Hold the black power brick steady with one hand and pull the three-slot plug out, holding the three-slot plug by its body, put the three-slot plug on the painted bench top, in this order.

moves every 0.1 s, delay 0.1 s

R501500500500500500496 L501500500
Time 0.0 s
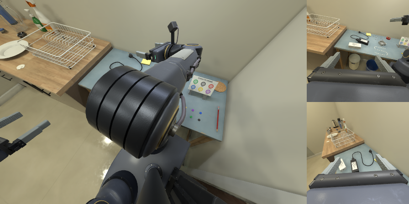C561 R491577361432532566572510569110e494531259 L397583275524541588597497475110e437531175

R496505503499498500500 L505504508498501501500
R489512508497495499492 L511510521494502502497
R481519513496492499500 L517516534491503503500
R476524516496490499492 L521519542491503503495
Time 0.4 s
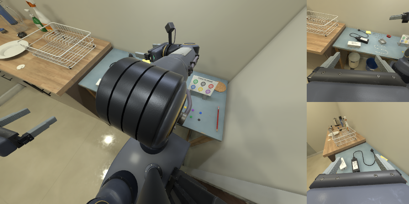C561 R487581364429534562568511572102e496530262 L400586281525546585596497473110e435531176

R473526518496489499500 L525521546492503504500
R473526518496489499496 L527521546494503505494
R473525516497490499500 L528521545497502505500
R472525515497490499496 L529520545499501504500
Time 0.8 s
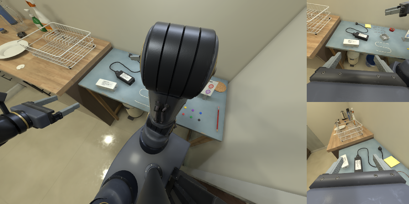C561 R476592371421539548556515581094e508526276 L410595300526557578595499469103e426532187

R471525515498491498500 L531520544501501504500
R471524515499491498496 L531519543503500503497
R470523514500492499500 L532519542505499503500
R470523514500493499496 L532518541507498502500
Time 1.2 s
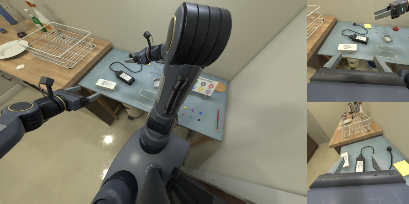C561 R463602377416542535545516588086e518528294 L423604319524556579595505468100e420533203

R470522513501494498500 L531517538507497502500
R469523512501494497496 L529517534507496501497
R469523511502495496500 L527515531508495500500
R468523511502497494496e508519537 L525513530509493499500e452555540
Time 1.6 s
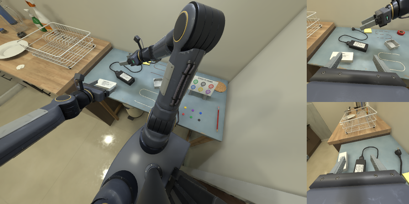C561 R449613383414544527536514592078e525533312 L436612335519549585596510473097e408542218

R469523510501499492500 L527513532510491498500
R473523510500501490496 L532515534510490496497
R478520507499502489500 L531516533509487495500
R483515504499502490496 L530518532509484494500
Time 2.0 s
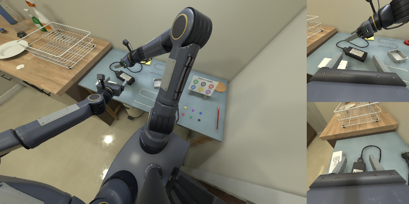C561 R437623388420554526537509593070e526541327 L448618350509537592599509487094e394565238

R489510502499502491500 L527518528507483493500
R493509501498503492496 L523517523504482493496
R495507500498503492500 L517514518500481494500
R495507499498503492496 L513514514498481493500
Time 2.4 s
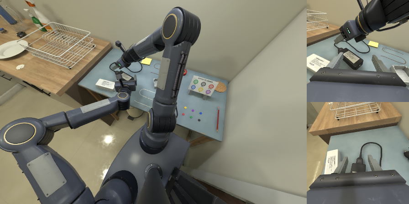C561 R432628389429565528541506591062e519542330 L458626362488530594599499513090e404581260

R496506499498503492500 L509513511497482493500
R497506499497503492500 L507513508495482494500
R498505500497503492500 L505512506493482495500
R498506499497503491500 L503511504492482494497
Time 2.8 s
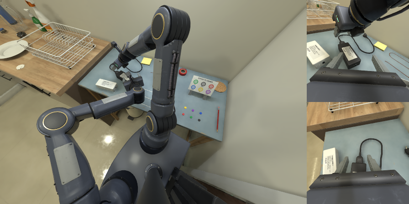C561 R430631390438573528545504589058e511540329 L461632367466538586591492540090e419587271

R498507499496504490500 L501509502492483494500
R499507498495505489497 L500508501491484495500
R500506498495505488500 L500508500490484495497
R501506498494505488500 L499508499490484495500
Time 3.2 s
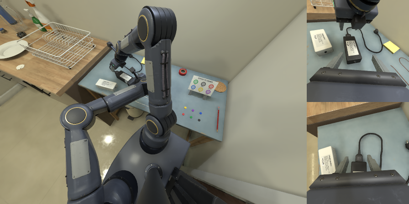C561 R430635389451583526551503586058e501539327 L462636368450552570578491562087e431590277

R502505498494505488500 L498507498490485496500
R503505498495504489500 L498507498490486496500
R502504497496503491500 L499505497492489497500
R501502498497502494500 L499502497495493498500
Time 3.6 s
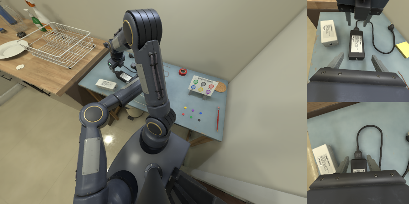C561 R430637389468592521556501583055e491540325 L461640368441564548562498579087e443594280

R501500498498501497500 L499501498497496499500
R501500498
hold
hold
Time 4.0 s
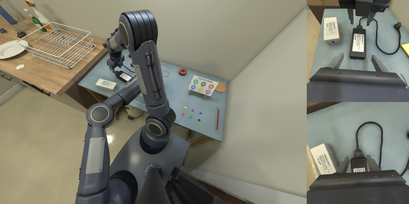C561 R431638389472594519558500582055e488540325 L461640368439567543558500582087e448595281

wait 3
R500498497 L501498497
hold
L500498498
hold
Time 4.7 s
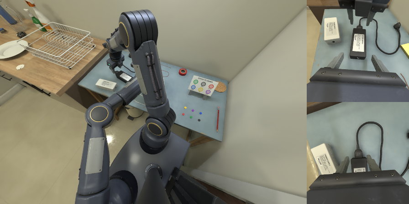C561 R430638388472594519557500582055e488540325 L461640367439567543558500582087e448595281

hold
R499504500 L495506503
R497510502 L490512508
R496516504 L485517510
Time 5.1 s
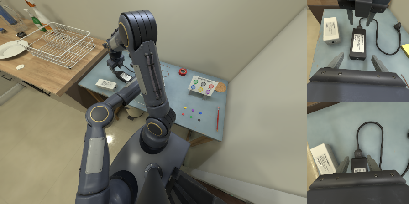C561 R430639389472594519557500582055e488540325 L459642369439567543558500582087e448596281

R495517504 L486516510
R495517503 L488513507
R496515502 L493508504500500500460
R497510501 L496503501500500500460
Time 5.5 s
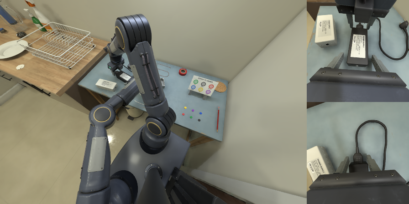C561 R428647391472594519557501582055e484544329 L454648373439567543558500582087e448600281

R498506500 L499500500500500500460
L500499499501500500460
R500500499 L501499498501500500460
L501499498500500500490
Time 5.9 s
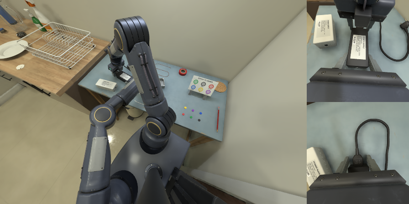C561 R427649391472594519557500582055e482546330 L453649373439567543558500582060e448601282

R500499499500501500460 L500499498500500500490
R500498499500501500460 L500499499501500500490
R500499498501500500460
hold
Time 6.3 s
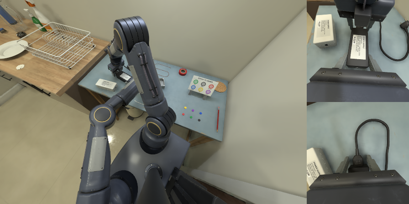C561 R427649391472594520558501581048e482546330 L453649373440567543558500582060e448601282

R501499499500500500460
hold
hold
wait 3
R497498501 L501499498
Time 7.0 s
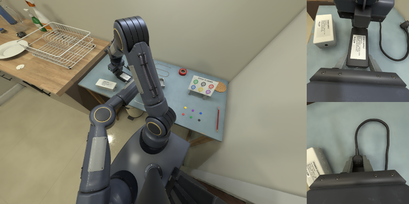C561 R427649391472594520558500581029e482546330 L453649373439567543558500582060e448601282

R494498503 L502499498
R492498505 L503499497
R490498506 L505499496
R488497508e496507507 L507499495
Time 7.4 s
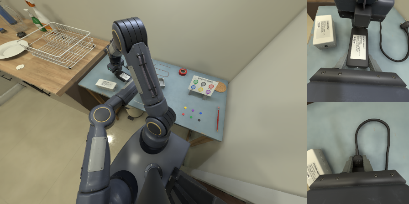C561 R426650392473595519558500581029e480547330 L452649374440567543558500581060e447601282

R486497509e496508507
R485497511e494509507
R483497512e492509507
R486498510e492509507
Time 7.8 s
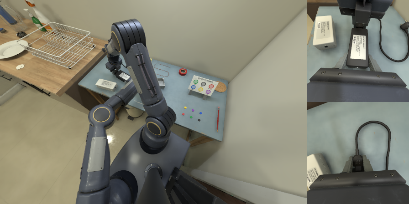C561 R422649395472594519558500581029e479549332 L453649373439567543558500581060e447601281

R492499505 L502499498500500500500
R493499503
R495498502
hold
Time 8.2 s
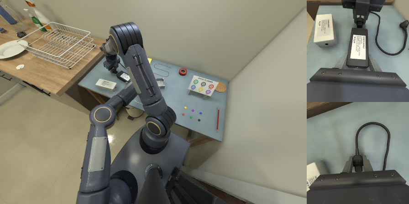C561 R418649398472594520558500581029e476552333 L454649373439567543558500582060e448601281

R499498499
R500499499
R500499499 L500499498
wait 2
R499501500
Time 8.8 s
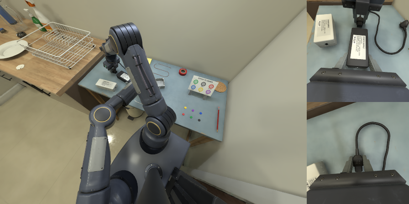C561 R418649398472594520558500581029e475552334 L454649373439567543558500581060e448601281

R497503501
R497503500
R499502500
hold
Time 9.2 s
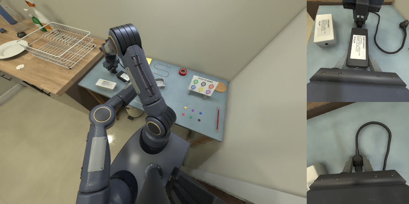C561 R417651399472594520558500581029e474553334 L454649373439567543558500581060e448601281

hold
hold
R500499498500500500527 L500499499500500500528
hold
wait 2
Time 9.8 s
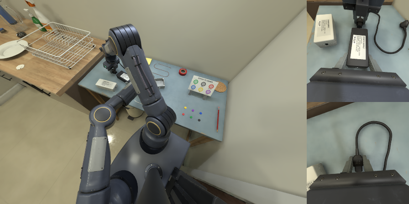C561 R417651399472594520558500581029e474553335 L454649373439567543558500581060e448601281

hold
hold
R501493499 L499493499
R502484498 L497483499501500501500
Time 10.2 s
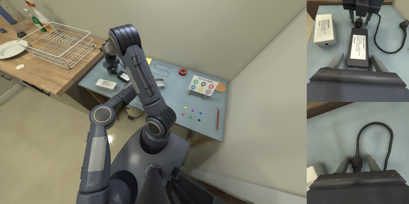C561 R417651399472594520558500581056e474553335 L454649373439567543558500581088e448601281

R504473496 L494471499502502502500
R505464495 L490463497503504503500
R505460495 L485462493502506503500
R505458495 L481465488502508502500
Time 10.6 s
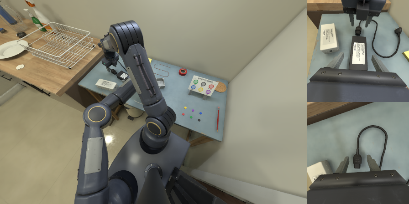C561 R418641398472594520558500581056e477549331 L451638373439564546560500580088e444595280

R506459495 L477469482501509501500
R505462495 L473471476500511500500
R504471496 L474476476499510499500
R503479497 L477482479499508499500e461490478
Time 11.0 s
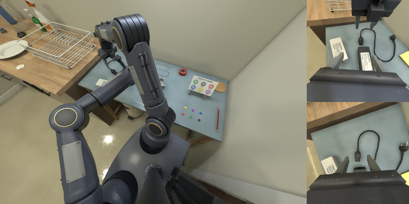C561 R420625396472594520558500581056e483543326 L442625366445562555571500571088e425584273

R503488498 L485488486499505500500
R501495498 L494495493500502500500
L500498498
hold
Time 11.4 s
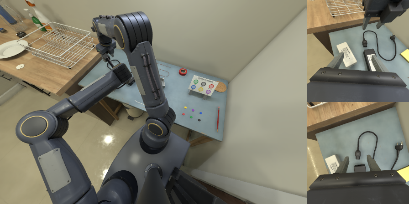C561 R421619396472594520558500581056e484541325 L435619360450563559576500565088e414580266

hold
hold
hold
hold
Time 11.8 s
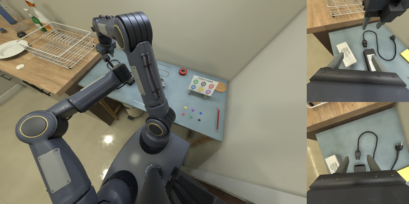C561 R421619396472594520558500581056e484541325 L435619360450563559576500565088e414580266

hold
hold
hold
hold
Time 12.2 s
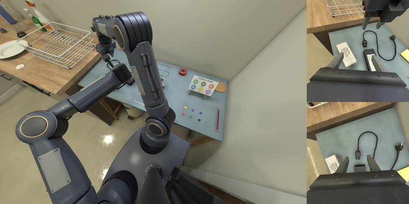C561 R421619396472594520558500581056e484541325 L435620360450563559576500565088e414580266

done
